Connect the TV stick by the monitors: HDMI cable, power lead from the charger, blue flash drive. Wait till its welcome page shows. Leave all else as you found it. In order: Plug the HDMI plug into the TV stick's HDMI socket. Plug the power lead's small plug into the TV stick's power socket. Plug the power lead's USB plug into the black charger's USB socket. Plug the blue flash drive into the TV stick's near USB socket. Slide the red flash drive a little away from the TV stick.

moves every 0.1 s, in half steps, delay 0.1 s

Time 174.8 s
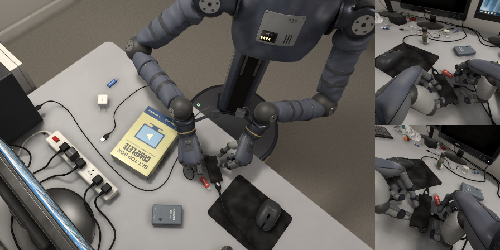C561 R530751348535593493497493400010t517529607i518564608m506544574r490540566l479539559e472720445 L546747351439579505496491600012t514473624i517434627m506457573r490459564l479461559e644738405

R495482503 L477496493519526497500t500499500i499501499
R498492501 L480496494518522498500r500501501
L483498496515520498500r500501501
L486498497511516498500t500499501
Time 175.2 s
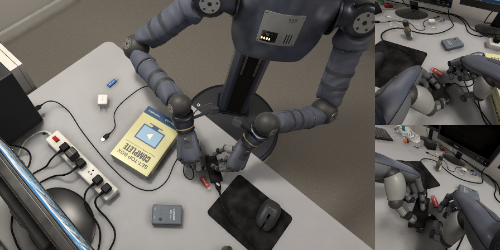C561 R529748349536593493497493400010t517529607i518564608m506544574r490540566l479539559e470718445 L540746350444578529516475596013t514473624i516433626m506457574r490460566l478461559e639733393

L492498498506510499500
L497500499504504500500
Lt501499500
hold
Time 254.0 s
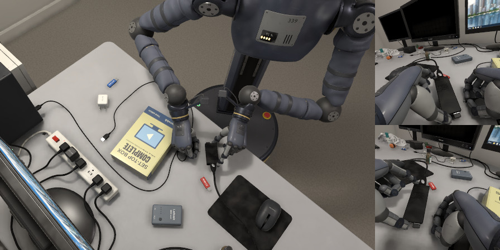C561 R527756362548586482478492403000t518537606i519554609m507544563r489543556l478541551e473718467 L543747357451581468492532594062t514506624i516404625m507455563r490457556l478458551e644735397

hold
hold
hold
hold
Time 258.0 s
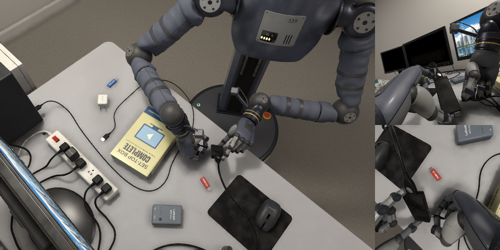C561 R534747363572561533475567430000t518537606i520554609m507545562r490543556l478542550e473719437 L547740356439560448505568573062t515506624i514404625m507455563r490457556l478458551e658732394

hold
hold
hold
hold
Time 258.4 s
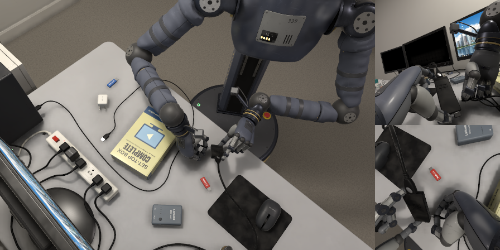C561 R534747363572561533475567430000t518537606i520554609m507545562r490543556l478542550e473719437 L547740356439560448505568573062t515506624i514404625m507455563r490457556l478458551e658732394

hold
Lt499466501i503530500
hold
hold
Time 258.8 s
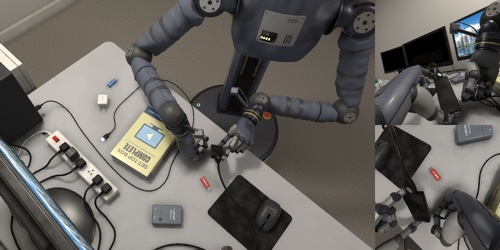C561 R534747363572561533475567430000t518537606i520554609m507545562r490543556l478542550e473719437 L547740356439560448505568573061t514506624i515404625m507455563r490457556l478458551e658732394

hold
Lt503466501
hold
hold
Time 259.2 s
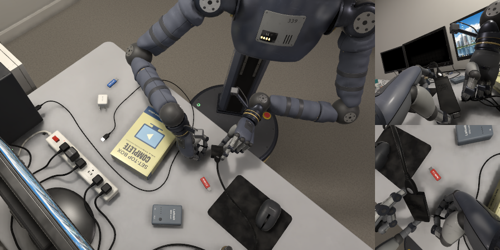C561 R534747363572561533475567430000t518537606i520554609m507545562r490543556l478542550e473719437 L547740356439560448505568573061t513506624i516404625m507455563r490457556l478458551e658732394

hold
hold
Lt504466501
hold
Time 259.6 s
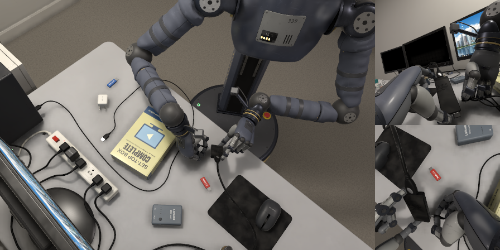C561 R534747363572561533475567430000t518537606i520554609m507545562r490543556l478542550e473719437 L547740356439560448505568573061t513506624i516404625m507455563r490457556l478458551e658732394

hold
hold
hold
hold
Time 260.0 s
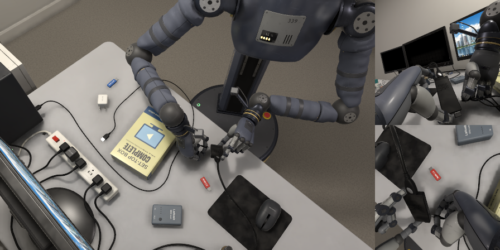C561 R534747363572561533475567430000t518537606i520554609m507545562r490543556l478542550e473719437 L547740356439560448505568573062t516506624i516404625m507455563r490457556l478458551e658732394

hold
hold
hold
hold
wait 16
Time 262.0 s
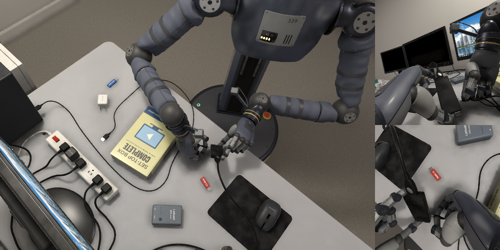C561 R534747363572561533475567430000t518537606i520554609m507545562r490543556l478542550e473719437 L547740356439560448505568573062t516506624i516404625m507455563r490457556l478458551e658732394

hold
hold
hold
hold
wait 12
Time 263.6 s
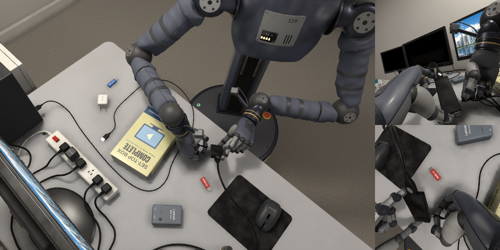C561 R534747363572561533475567430000t518537606i520554609m507545562r490543556l478542550e473719437 L547740356439560448505568573062t516506624i516404625m507455563r490457556l478458551e658732394

hold
Lt502465501i500530500
hold
hold
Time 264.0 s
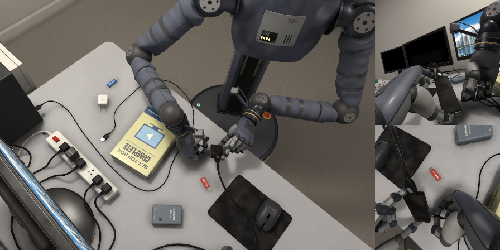C561 R534747363572561533475567430000t518537606i520554609m507545562r490543556l478542550e473719437 L547740356439560448505568573061t516506624i515404625m507455563r490457556l478458551e658732394

hold
hold
hold
hold
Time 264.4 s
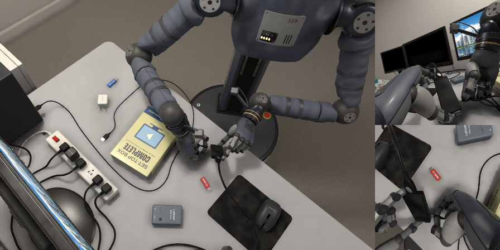C561 R534747363572561533475567430000t518537606i520554609m507545562r490543556l478542550e473719437 L547740356439560448505568573061t517506624i514404625m507455563r490457556l478458551e658732394

Lt500465500
hold
hold
hold
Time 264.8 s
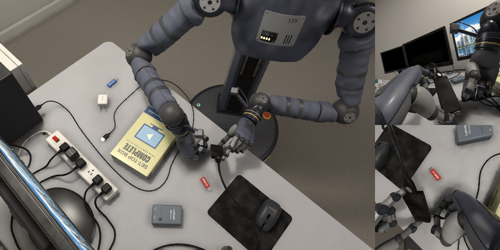C561 R534747363572561533475567430000t518537606i520554609m507545562r490543556l478542550e473719437 L547740356439560448505568573061t517505624i514403625m507455563r490457556l478458551e658732394

Lt498466500i503530500
hold
hold
hold
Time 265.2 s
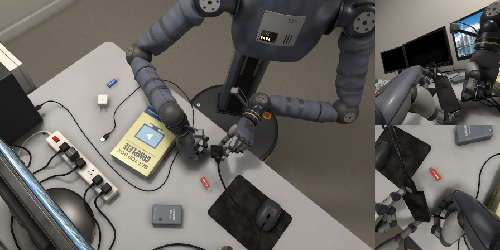C561 R534747363572561533475567430000t518537606i520554609m507545562r490543556l478542550e473719437 L547740356439560448505568573061t514504624i515403625m507455563r490457556l478458551e658732394

hold
hold
Lt502466500i502531500
hold
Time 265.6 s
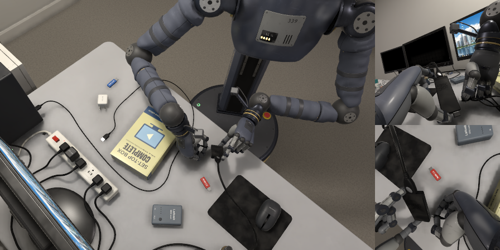C561 R534747363572561533475567430000t518537606i520554609m507545562r490543556l478542550e473719437 L547740356439560448505568573061t514504624i515403625m507455563r490457556l478458551e658732394

hold
hold
hold
hold
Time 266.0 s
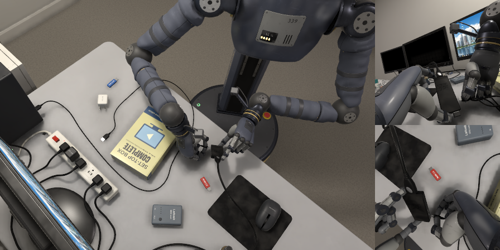C561 R534747363572561533475567430000t518537606i520554609m507545562r490543556l478542550e473719437 L547740356439560448505568573061t514504624i515402625m507455563r490457556l478458551e658732394

hold
hold
Lt503467500
hold
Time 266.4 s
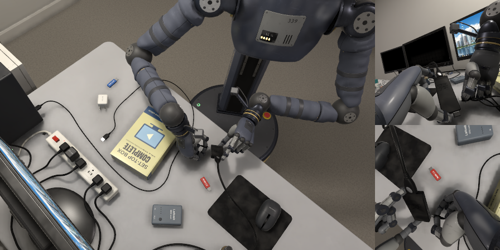C561 R534747363572561533475567430000t518537606i520554609m507545562r490543556l478542550e473719437 L547740356439560448505568573061t514504624i515402625m507455563r490457556l478458551e658732394

hold
hold
hold
hold
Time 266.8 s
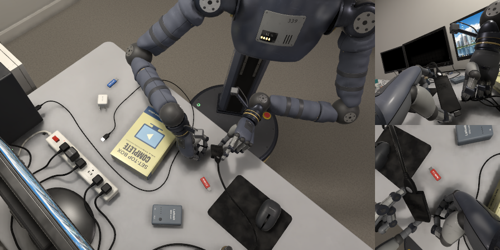C561 R534747363572561533475567430000t518537606i520554609m507545562r490543556l478542550e473719437 L547740356439560448505568573061t516504624i515402625m507455563r490457556l478458551e658732394

hold
hold
hold
hold
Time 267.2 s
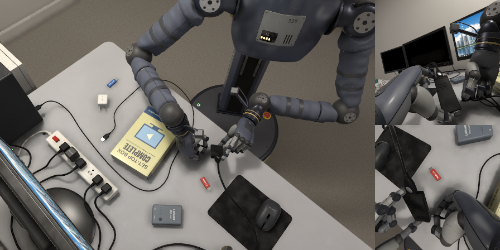C561 R534747363572561533475567430000t518537606i520554609m507545562r490543556l478542550e473719437 L547740356439560448505568573061t516504624i515402625m507455563r490457556l478458551e658732394

hold
hold
hold
hold
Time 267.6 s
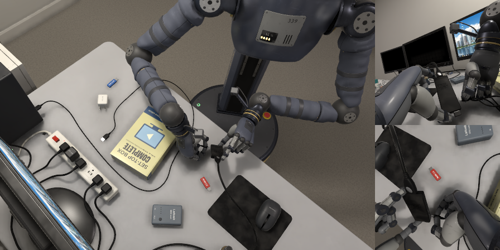C561 R534747363572561533475567430000t518537606i520554609m507545562r490543556l478542550e473719437 L547740356439560448505568573061t516504624i515402625m507455563r490457556l478458551e658732394

hold
hold
hold
hold
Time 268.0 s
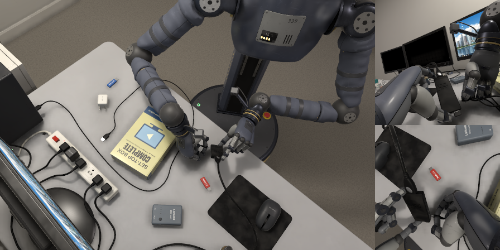C561 R534747363572561533475567430000t518537606i520554609m507545562r490543556l478542550e473719437 L547740356439560448505568573061t516504624i515402625m507455563r490457556l478458551e658732394

hold
hold
hold
hold
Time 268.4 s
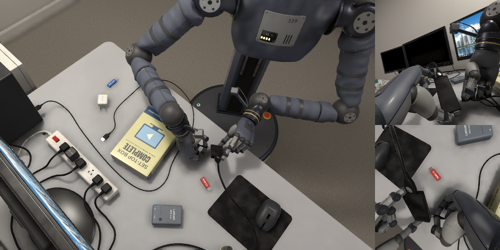C561 R534747363572561533475567430000t518537606i520554609m507545562r490543556l478542550e473719437 L547740356439560448505568573061t516504624i515402625m507455563r490457556l478458551e658732394

R501500497507498493500
R503502493516494488500
R505504492520494487500
R505502492519494488500
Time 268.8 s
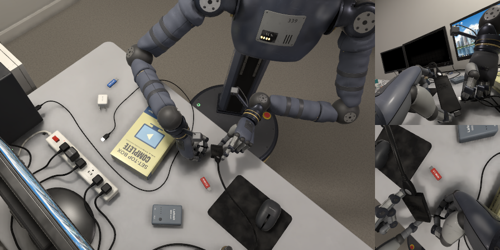C561 R535747362575554539481574435000t518537606i520554609m507545562r490543556l478542550e475720433 L547740356439560448505568573061t516504624i515402625m507455563r490457556l478458551e658732394

R505500497512498493500
R504500500503500498500
hold
hold
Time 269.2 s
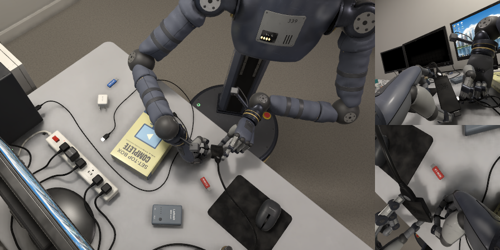C561 R536747362576547544486579440000t518537606i520554609m507545562r490543556l478542550e476720431 L547740356439560448505568573061t515504624i515403625m507455563r490457556l478458551e658732394

hold
R501498502
hold
R501498502
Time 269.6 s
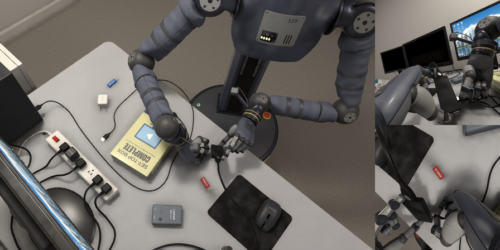C561 R536747362576547544486579440000t518537606i520554609m507545562r490543556l478542550e476720431 L547740356439560448505568573061t515504624i515403625m507455563r490457556l478458551e658732394

R503498501
Rt500508497
Rt501509496i501490494
Rt501510495i501489493
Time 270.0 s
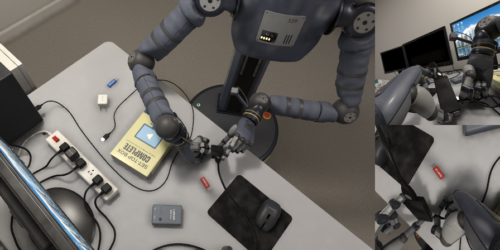C561 R536747362576547544486579440000t517537606i519554609m507545562r490543556l478542550e476720431 L547740356439560448505568573061t515504624i515403625m507455563r490457556l478458551e658732394

R503502501t501509495i501490493
Rt501507497i502492495
hold
Rt501509496i497491495
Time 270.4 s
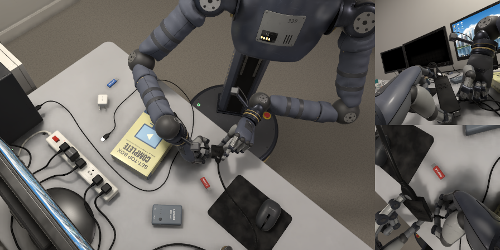C561 R536747362576547544486579440000t517537606i521554609m507545562r490543556l478542550e476720431 L547740356439560448505568573061t514504624i515403625m507455563r490457556l478458551e658732394

Rt501507497i499493496
Ri501492495
hold
R500500500
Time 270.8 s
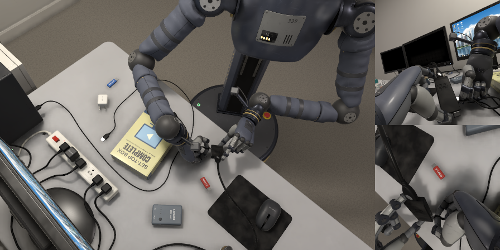C561 R536747362576547544486579440000t517537606i519554609m507545562r490543556l478542550e476720431 L547740356439560448505568573061t514505624i515403625m507455563r490457556l478458551e658732394

R502500499499500498500
R502500496 Lt504466501
hold
R502500499t502508496i502491494
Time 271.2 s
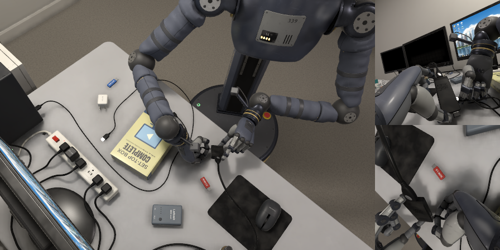C561 R536747361577547544486579440000t517537606i519554609m507545562r490543556l478542550e476720431 L547740356439560448505568573061t515505624i515403625m507455563r490457556l478458551e658732394

Rt502510495i502490493
Rt502511494i501489492
R502500499t502512493i500488492
Rt502510495i501489494
